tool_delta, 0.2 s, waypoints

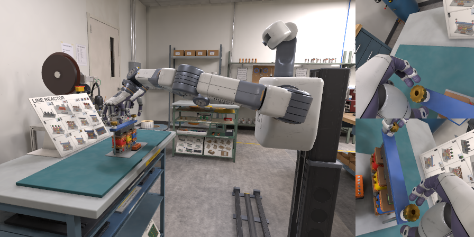R -231 191 1171, 1 100 1, -77 1 -64, 43, tips 15 18 125, 24 76 126, 6 75 126, -10 40 67, -21 39 60. L -278 191 965, 0 100 0, 82 0 57, 42, tips 15 -19 124, 24 -75 125, 6 -76 125, -10 -40 66, -22 -39 60. Base. Camera 1223, 0 18 98, 100 -2 0

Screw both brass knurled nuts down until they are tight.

R500500501499500500476t500513500i500488500m500488500r500500500l500500500 L500501499500500500477t500487500i500511500m500511500r500500500l500500500 B500500500
